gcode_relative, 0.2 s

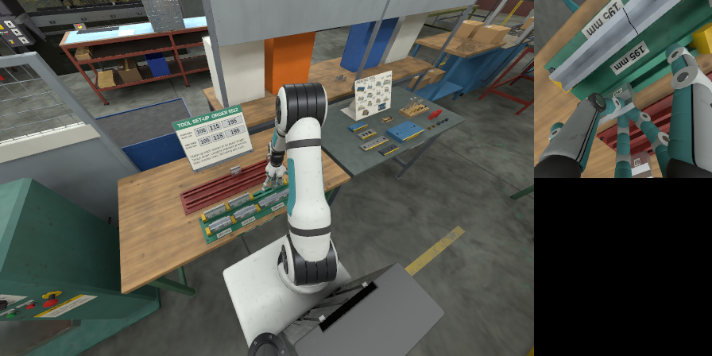R 512 -182 75, 1 0 -100, 100 -1 1, 6, tips 0 -10 145, 90 -29 145, 6 9 145, -6 9 146, -100 -33 140. Camera 9 149 877, 54 -30 -79, -49 -87 0

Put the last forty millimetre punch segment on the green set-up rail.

G91 G1 X-0.1 Y0.3 Z-2.9 A0.0 B0.0 C0.0 S17.9
